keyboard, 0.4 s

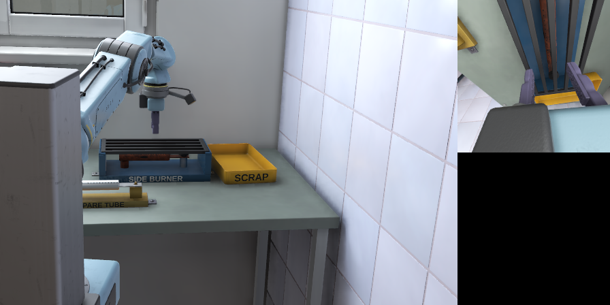R -177 386 1528, 1 100 0, -17 0 99, 48. Base. Camera 527, 1 28 96, 100 -5 0

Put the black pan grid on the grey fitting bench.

> d1 f39 q1
